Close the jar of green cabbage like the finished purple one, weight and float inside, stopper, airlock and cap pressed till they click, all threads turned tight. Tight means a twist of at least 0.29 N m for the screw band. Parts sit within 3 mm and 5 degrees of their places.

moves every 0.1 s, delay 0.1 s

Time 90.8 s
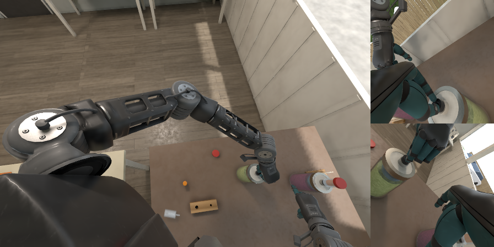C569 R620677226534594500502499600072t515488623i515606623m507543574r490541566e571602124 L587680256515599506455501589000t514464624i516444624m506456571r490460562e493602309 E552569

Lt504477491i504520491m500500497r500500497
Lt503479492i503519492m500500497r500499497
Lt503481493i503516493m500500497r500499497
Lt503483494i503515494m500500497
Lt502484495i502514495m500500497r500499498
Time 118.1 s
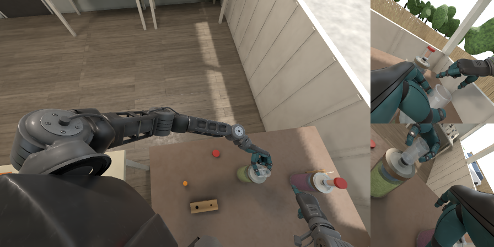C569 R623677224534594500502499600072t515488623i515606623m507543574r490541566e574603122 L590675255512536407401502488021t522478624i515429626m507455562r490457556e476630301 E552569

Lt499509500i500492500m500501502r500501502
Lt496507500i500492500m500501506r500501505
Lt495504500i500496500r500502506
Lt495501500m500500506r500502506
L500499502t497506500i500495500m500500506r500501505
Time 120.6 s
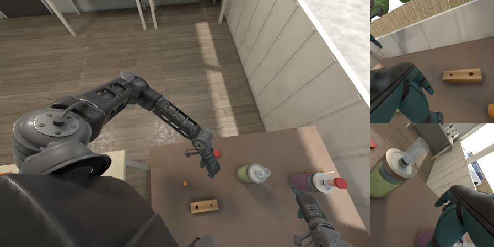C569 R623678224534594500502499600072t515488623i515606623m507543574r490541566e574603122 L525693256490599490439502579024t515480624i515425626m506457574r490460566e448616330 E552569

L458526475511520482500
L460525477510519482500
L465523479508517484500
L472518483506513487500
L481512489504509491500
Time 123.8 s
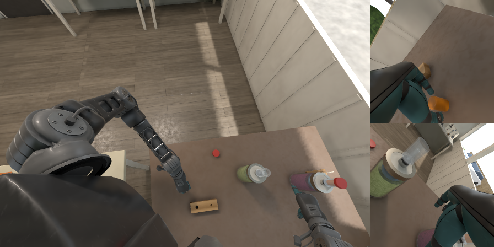C569 R623678224534594500502499600072t515488623i515606623m507543574r490541566e574603122 L500722242528596507477500597024t515480624i515426626m506457574r490460566e434627320 E552569

Li500506500
Lt499497500i500504500
Lt499497500i500504500
Lt500497500i500505500
Lt500497500i500505500
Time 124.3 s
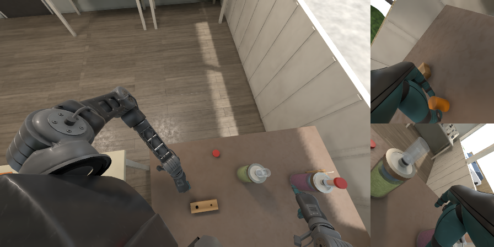C569 R623678224534594500502499600072t515488623i515606623m507543574r490541566e574603122 L500722242528596507477500597014t515474624i515435625m506457574r490460566e434627320 E552569

Lt500496500i500505500
Lt500498500i500503499
Lt501494499i501507498m500500498r500500498
Lt501489497i502511496m500500497r500500497
Lm500500497r500500497
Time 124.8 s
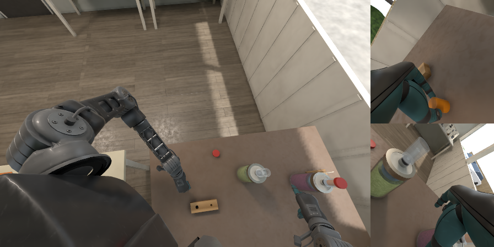C569 R623678224534594500502499600072t515488623i515606623m507543574r490541566e574603122 L500722242528596507477500597012t515474624i515437625m506457574r490459566e434627320 E552569

Lt501488497i502511497m500500497r500500497
Lm500500497r500500497
Lt501488497m500500497r500500497
Lm500500497r500500497
hold
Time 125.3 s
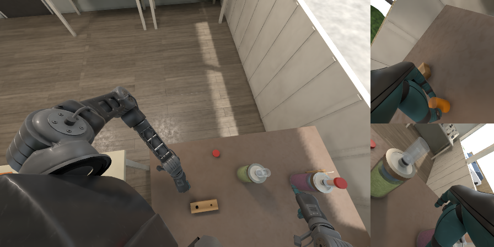C569 R623678224534594500502499600072t515488623i515606623m507543574r490541566e574603122 L500722242528596507477500597011t515473624i516438625m506456569r490459560e434627320 E552569

Lm500500497r500499497
hold
Lm500500497
Lm500499498r500499499
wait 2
L500497500
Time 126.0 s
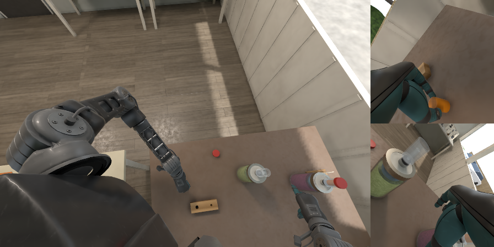C569 R623678224534594500502499600072t515488623i515606623m507543574r490541566e574603122 L500722242528596507477500597011t515473624i516438625m506455563r490458556e434627320 E552569

L501492500
L504484501
L510477502
L519469503
L528463504
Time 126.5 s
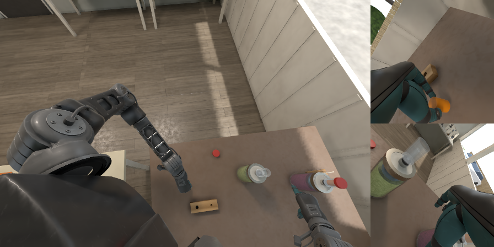C569 R623678224534594500502499600072t515488623i515606623m507543574r490541566e574603122 L504712242528596507476500597011t515473624i516438625m506455563r490458556e435624323 E552569

L535460505
L540459505
L543458505
L543458506
L543458506
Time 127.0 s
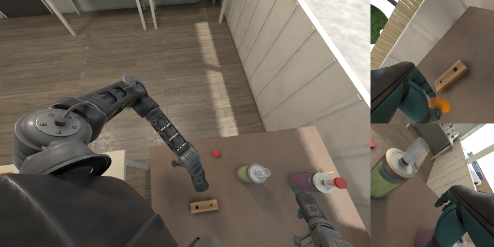C569 R623678224534594500502499600072t515488623i515606623m507543574r490541566e574603122 L525690245528596507477500597011t515473624i516438625m506455563r490458556e450617328 E552569

L543459506
L543459506
L543459506
L544459506
L544460506
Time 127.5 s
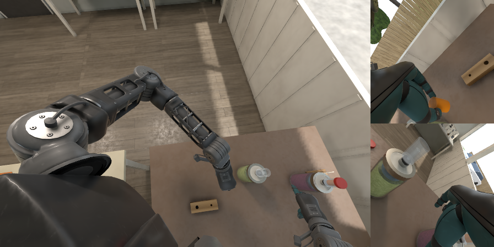C569 R623678224534594500502499600072t515488623i515606623m507543574r490541566e574603122 L549667248528596507477500597011t515473624i516438625m506455563r490458556e467608329 E552569

L546465506
L548471506
L552480507
L553488507
L549495507t502488497m500500499r500499500e532492479
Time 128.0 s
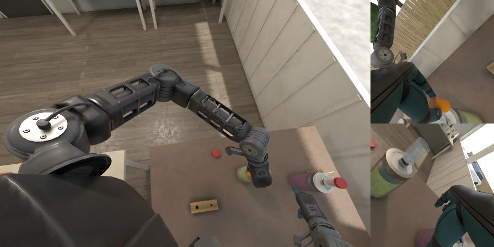C569 R623678224534594500502500600072t515488623i515606623m507543574r490541566e574603122 L573654252528596506477500597011t515473624i516438625m506455563r490458556e482602325 E552569

L542499506
L531500505
L519500502
L508500501
hold
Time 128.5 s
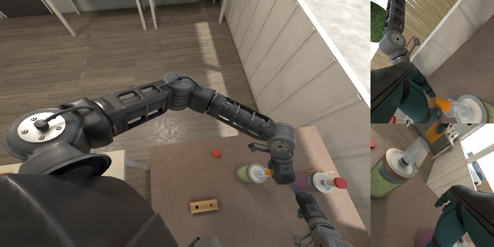C569 R623678224534594500502500600072t515488623i515606623m507543574r490541566e574603122 L590654254528596506477500597011t516473624i516438625m507455562r490457556e494600315 E552569

L500500500
hold
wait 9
L500502500501500500500
L500504500
L501506499501500501500
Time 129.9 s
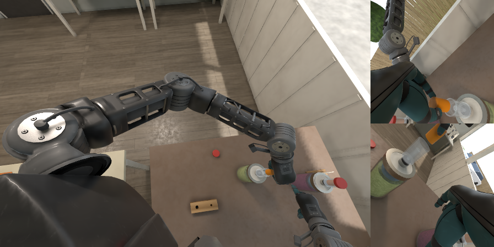C569 R623678224534594500502499600072t515488623i515606623m507543574r490541566e574603122 L590654254528596507476500597011t516473624i516438625m507455562r490457556e495600314 E552569

L501508499502500501500
L500510499
L500511500501500500500
L500511500
L500510500
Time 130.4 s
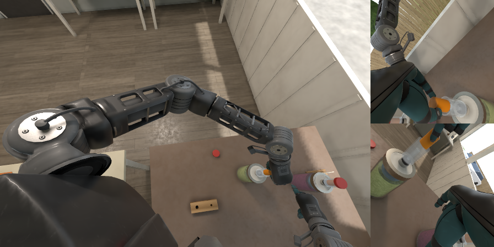C569 R623678224534594500502499600072t515488623i515606623m507543574r490541566e574603122 L590659254527596509477497597011t516473624i516438625m507455562r490457556e495601313 E552569

L500509500
L500507500
L500505500
L500503500
hold
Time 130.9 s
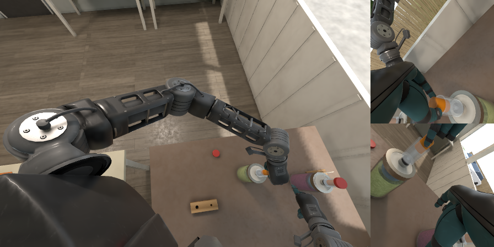C569 R623678224534594500502499600072t515488623i515606623m507543574r490541566e574603122 L590663254527596509477497597011t516473624i516438625m507455562r490457556e495603311 E552569

hold
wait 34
Lt500493498i500507498
Lt500499500i500501500
Lt500502500i500498500
Lt500504500i500496500
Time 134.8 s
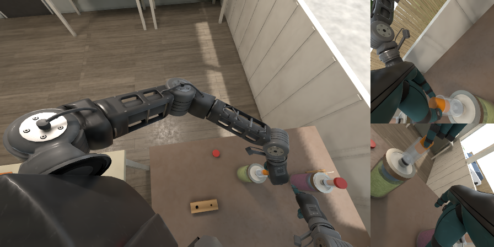C569 R623678224534594500502499600072t515488623i515606623m507543574r490541566e574603122 L590663254527596509477497597013t516474624i516436626m507455562r490457556e495603311 E552569

Lt500507500i500491500m500500502r500501501
Lt500505500i500492500m500503504r500502505
Lt500501500m500501508r500503506
Li500499500m500501507r500502506
L500499500t500503500i500496500m500499506r500501505
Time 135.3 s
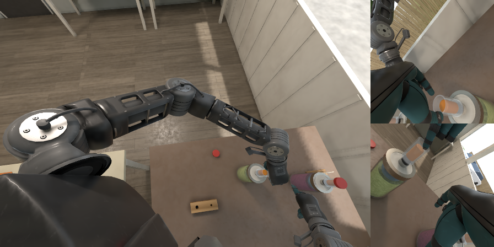C569 R623678224534594500502499600072t515488623i515606623m507543574r490541566e574603122 L590663254527596509477497597022t516479624i516428626m507457570r490460562e495603311 E552569

L500496500m500499504
L499491501
L496486503500499500500r500500501
L491484507500498500500t500509500i500492500
L484486513500497500500
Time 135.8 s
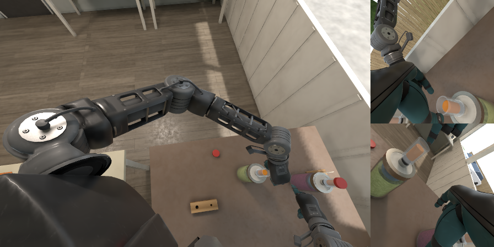C569 R623678224534594500502499600072t515488623i515606623m507543574r490541566e574603122 L589659254527596509476497597028t515483624i515424626m507456574r490460566e494602313 E552569

L477494519500495499500e478495525
L471508524500494499500
L469523525499493499500
L470537523499492500500
L473545520500491499500
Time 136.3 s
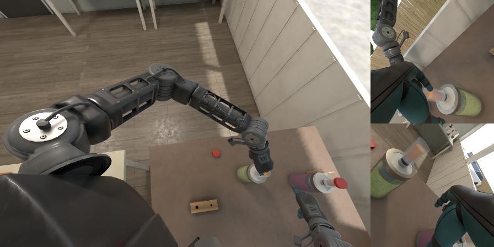C569 R623678224534594500502499600072t515488623i515606623m507543574r490541566e574603122 L574665267527595512464498593040t515491624i515416626m507456574r490460566e477604327 E552569

L476550519500491499500
L476552519500492499500
L476552519500492499500e474516501
L476552519500491499500
L477552519500491499500
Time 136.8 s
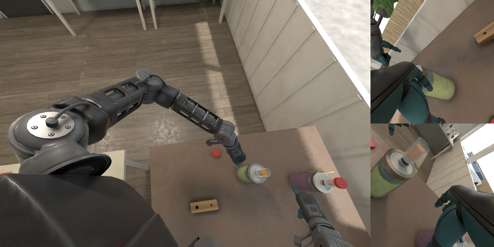C569 R623677224534594500502499600072t515488623i515606623m507543574r490541566e574603122 L562689277527595516451499587040t515491624i515416626m507456574r490460566e465612328 E552569

L478549517500492499500
L480542515500494498500
L484534513501495499500
L490524509501496499500
L495513505500497499500
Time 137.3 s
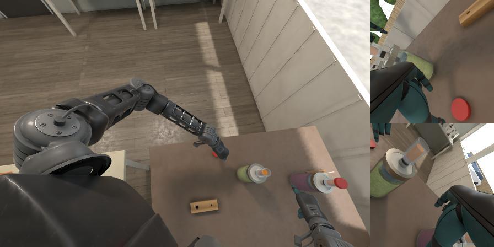C569 R623677224534594500502499600072t515488623i515606623m507543574r490541566e574603122 L551713285526594520440500580040t515491624i515416626m507456574r490460566e454621324 E552569

L498505502
hold
hold
L500500500
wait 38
L499503500
L499506499
